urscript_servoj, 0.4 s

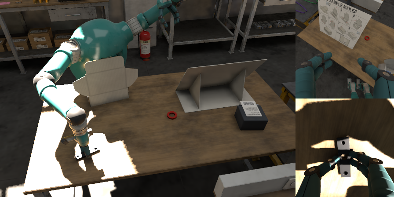R joints 105 75 -74 58 -83 91 18, 609 -456 17, -3 0 -100, -98 19 3, 23, tips 0 -21 145, 12 19 146, -12 19 146. L joints 155 93 -65 119 -70 107 -27, 402 257 358, 57 0 -82, 0 -100 0, 63, tips 0 41 145, 12 -39 147, -12 -39 146. Torso joints 370. Base. Camera 1285 -653 902, -58 48 -66, 64 77 0
servoj([1.8319, 1.3141, -1.2901, 1.0193, -1.4491, 1.5956, 0.3217]) # right
rq_move(209) # right
set_thumb([0.000, -0.021, 0.145]) # right
set_index([0.012, 0.019, 0.146]) # right
set_middle([-0.012, 0.019, 0.146]) # right
servoj([2.7131, 1.6273, -1.1338, 2.0797, -1.2260, 1.8737, -0.4650]) # left
rq_move(128) # left
set_thumb([0.000, 0.041, 0.145]) # left
set_index([0.012, -0.039, 0.147]) # left
set_middle([-0.012, -0.039, 0.146]) # left
set_torso([0.370])
set_base([0.000, 0.000, 0.0000])

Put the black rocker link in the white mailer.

servoj([1.9236, 1.3046, -1.2789, 0.9619, -1.4621, 1.7053, 0.2979]) # right
rq_move(239) # right
set_thumb([0.000, -0.006, 0.140]) # right
set_index([0.012, 0.007, 0.143]) # right
set_middle([-0.012, 0.009, 0.143]) # right
rq_move(127) # left
set_thumb([0.000, 0.040, 0.145]) # left
set_base([0.000, 0.000, -0.0002])
